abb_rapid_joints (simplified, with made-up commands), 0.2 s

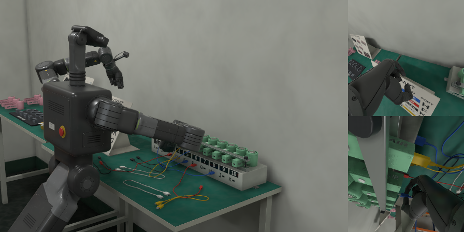R joints 72 23 -88 85 -87 34 -16, 527 106 107, 33 94 -4, -17 2 -99, 0, tips 16 37 106, 20 55 109, 6 45 62, -11 43 56, -22 42 51. L joints 130 75 -108 105 -104 85 -97, 473 426 322, 14 -26 -95, -65 -75 11, 14, tips 17 -27 107, 17 -67 108, 6 -44 74, -10 -41 66, -22 -39 60. Torso joints 296. Base. Camera -779 -1593 776, 60 76 -25, 78 -62 1
T_ROB_R: MoveAbsJ [71.7,23.1,-88.1,84.9,-86.9,33.7,-15.5], v10, fine, tool0;
T_ROB_R: g_MoveTo 0.0;
T_ROB_R: Set_thumb [16.2,36.8,106.0];
T_ROB_R: Set_index [20.3,54.6,108.9];
T_ROB_R: Set_middle [6.4,45.1,62.3];
T_ROB_R: Set_ring [-10.5,42.8,55.7];
T_ROB_R: Set_little [-21.7,42.0,50.6];
T_ROB_L: MoveAbsJ [129.9,75.5,-108.1,105.4,-103.9,85.3,-97.1], v10, fine, tool0;
T_ROB_L: g_MoveTo 13.7;
T_ROB_L: Set_thumb [16.9,-26.8,106.5];
T_ROB_L: Set_index [17.2,-67.3,107.9];
T_ROB_L: Set_middle [6.4,-43.6,74.4];
T_ROB_L: Set_ring [-10.0,-40.5,65.9];
T_ROB_L: Set_little [-21.7,-39.1,59.5];
Set_torso [295.8];
Set_base [0.0,0.0,0.0];

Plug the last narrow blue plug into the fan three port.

T_ROB_R: MoveAbsJ [71.2,22.7,-87.3,83.8,-85.2,34.3,-17.9], v30, fine, tool0;
T_ROB_R: Set_thumb [18.4,45.6,101.8];
T_ROB_R: Set_index [20.7,45.7,103.4];
T_ROB_R: Set_middle [6.3,45.1,62.7];
T_ROB_R: Set_ring [-10.3,43.1,55.8];
T_ROB_R: Set_little [-21.2,42.0,50.7];
T_ROB_L: Set_thumb [16.4,-27.0,106.3];
T_ROB_L: Set_index [16.7,-67.3,108.3];
T_ROB_L: Set_middle [6.4,-43.7,73.7];
T_ROB_L: Set_ring [-10.0,-40.5,66.0];
T_ROB_L: Set_little [-21.4,-39.7,59.2];
Set_base [-0.1,0.0,0.0];
